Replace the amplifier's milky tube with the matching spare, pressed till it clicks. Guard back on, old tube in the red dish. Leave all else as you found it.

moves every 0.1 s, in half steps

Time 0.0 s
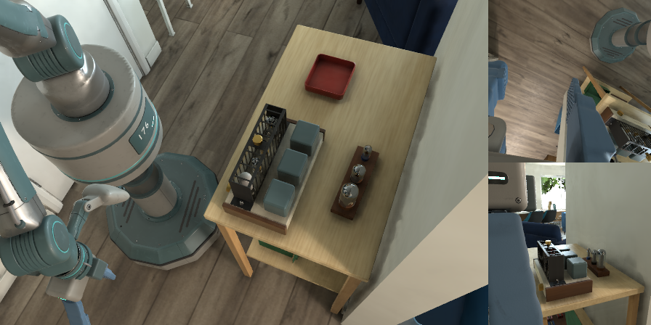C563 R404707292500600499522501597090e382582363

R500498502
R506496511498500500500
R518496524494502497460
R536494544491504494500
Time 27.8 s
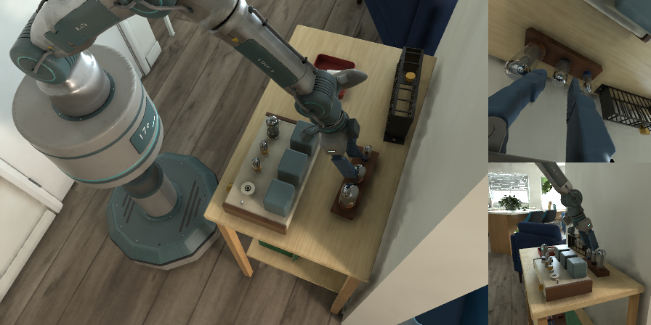C563 R540733368540591489526500597039e447609393

R502510498
R507524497
R511538494
R516544493
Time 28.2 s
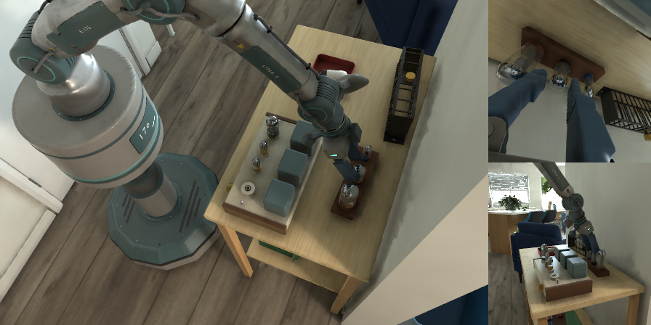C563 R542738367540591489526500597039e449614392

R514544492
R511534494
R507522495
R503514496
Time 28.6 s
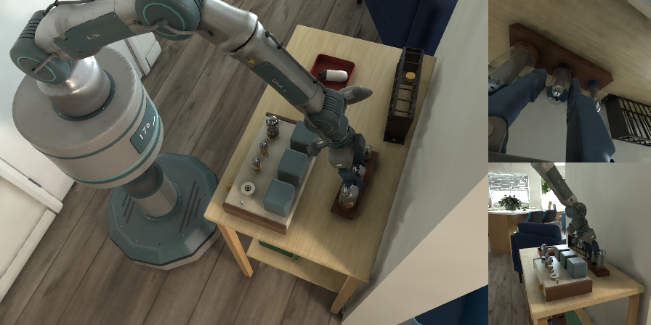C563 R545747366540591489526500597039e453621390

R500506498500502498500
R498500500
hold
R498496500498500500461
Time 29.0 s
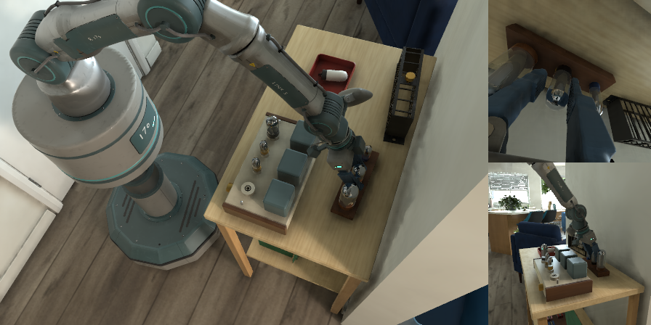C563 R545748365541591489527500596039e454622390

hold
hold
hold
hold
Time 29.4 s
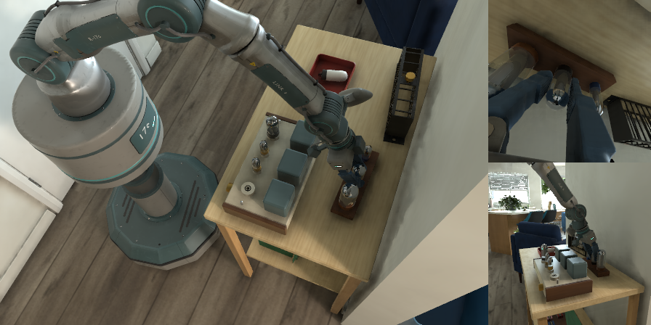C563 R545748365541591488527500596030e454622390

hold
R498496502
R498488502
R498478502
R498468502
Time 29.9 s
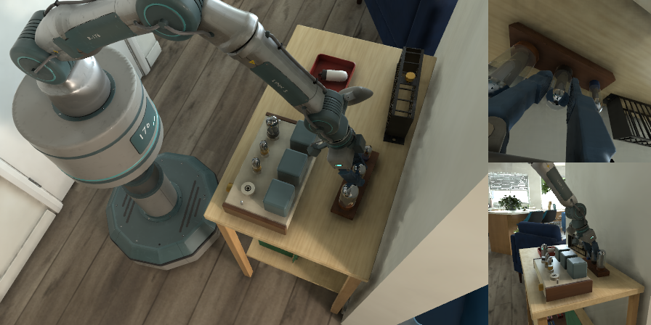C563 R545746365541591488527500596030e453620391

R498464502
R498466500
R498474500
hold
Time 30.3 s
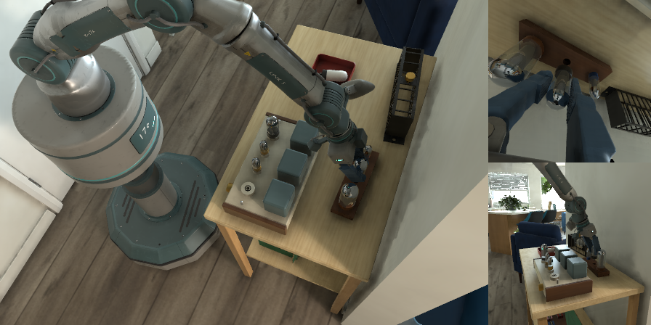C563 R545740365541591488527500596030e451616391

hold
hold
hold
R486480499
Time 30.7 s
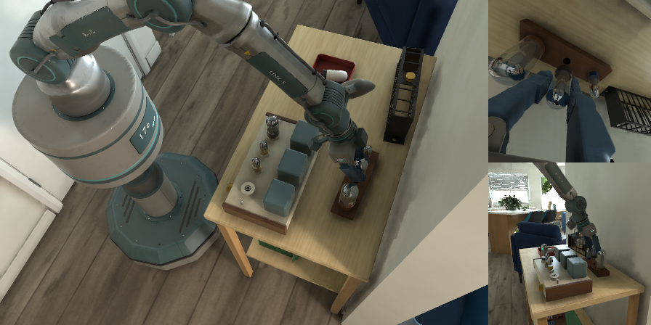C563 R545739365541591488527500596030e451616391

R472462499
R454442497500502500500
R440432494502504500500
R426426492502506500500
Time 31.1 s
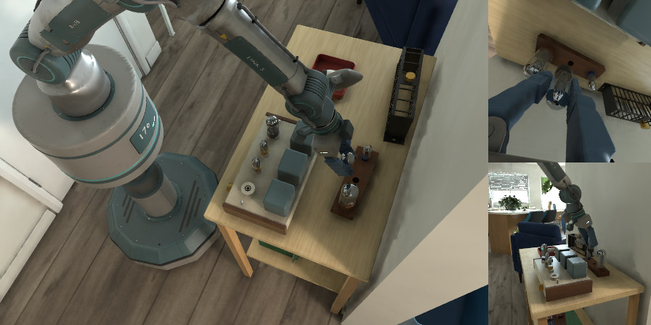C563 R534727364541590488529500596030e443605392

R418428490500506502500
R410436491500506502500
R402446491500508502500
R396462490500508502500
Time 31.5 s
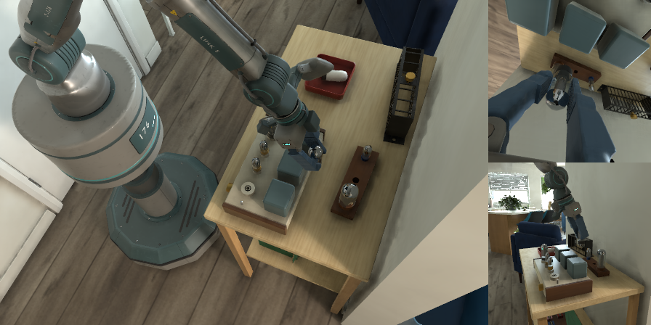C563 R517715362541590486533500594030e427589393

R392478489500508502500
R391494487502510502500
R390506489502512502500
R394524489500512502500
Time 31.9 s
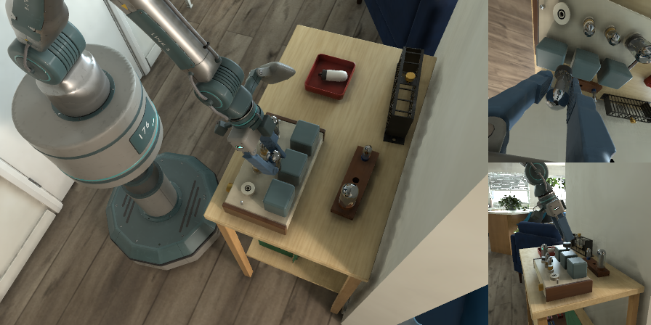C563 R491714360539590483540500591030e414580394

R402540489500512502500
R424562491500508502500
R447574492500506500500
R471562492
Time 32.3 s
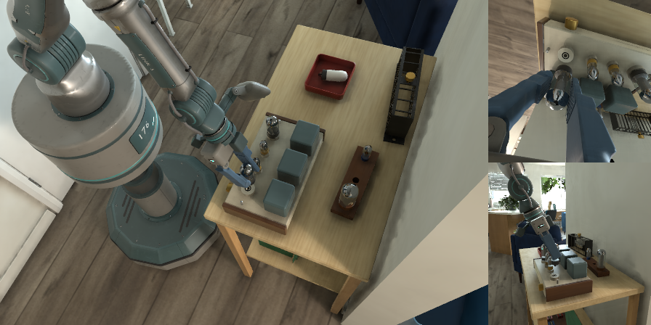C563 R477728358538591481546500589030e416583389

R484540497
R492518500
R496506501
hold
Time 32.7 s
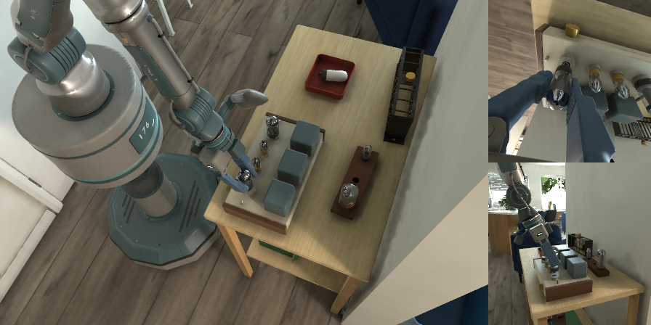C563 R476732358538591481546500589030e419586387

R500498502
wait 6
R498500502
R498504502
R498506502
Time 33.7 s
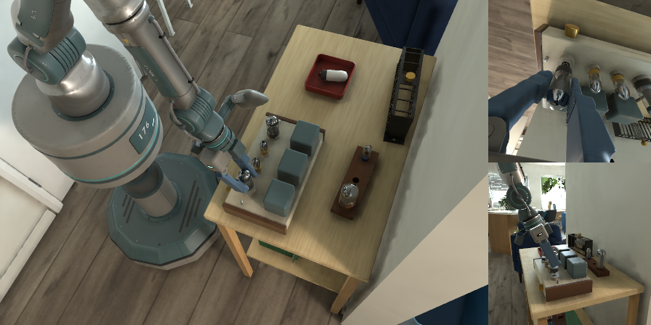C563 R476733358538591481546500589030e420586386

R498506502
R498506502
R498508502
R498508500
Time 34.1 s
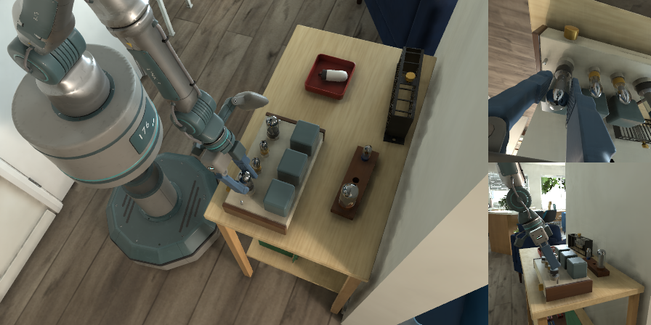C563 R476735358538591481546500589030e422588385

R498506500
R498504502
hold
hold
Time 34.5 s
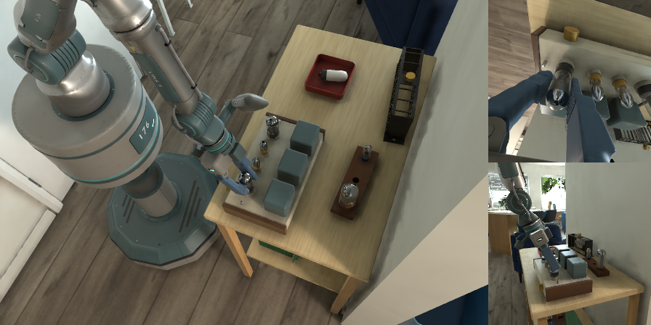C563 R476736358538591481546500589030e423589385

hold
R500502502
R500506502
R498508502
R498510502
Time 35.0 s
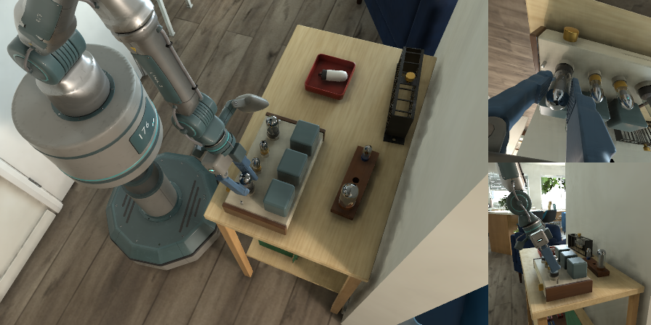C563 R476737358538590480546500589030e423589385

R498514502
R498518502
hold
hold
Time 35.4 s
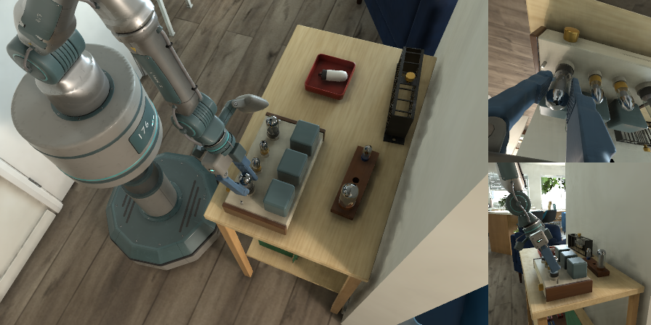C563 R476737358538590480546500589030e424590384

R498506502
R498498502
R498494502
R498492502
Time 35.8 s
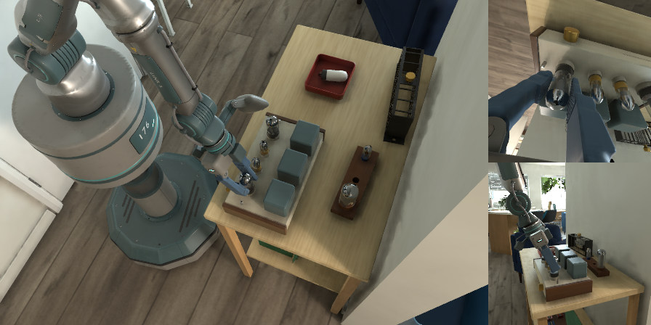C563 R476737358538590480546500589030e423589385

hold
hold
R498496502500500500500
hold
hold
hold
R498498502
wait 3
R498498502500500500510
hold
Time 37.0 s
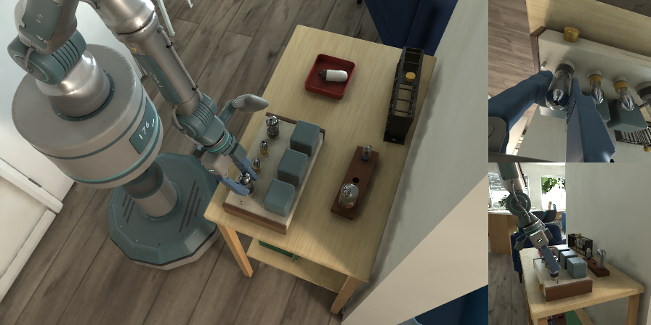C563 R476737358538590480546500589030e424589385

hold
hold
R498494502
R495478507
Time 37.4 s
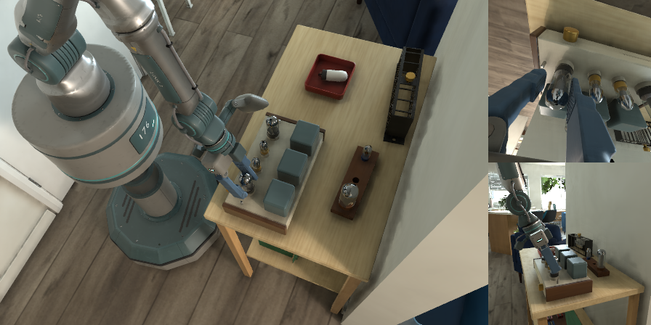C563 R476737358538590480546500589040e423589385

R491458513
R492434521500496500500
R502422529500492500500
R531426541498488498500
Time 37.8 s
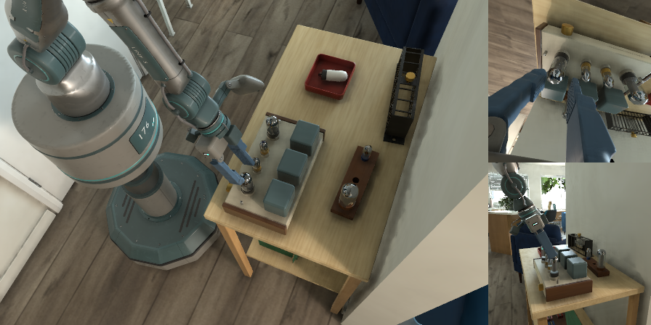C563 R476723363539590481542500591040e413581392

R557436552499484494500
R572442557497484493500
R574444557497482493500
R576448560497482493500
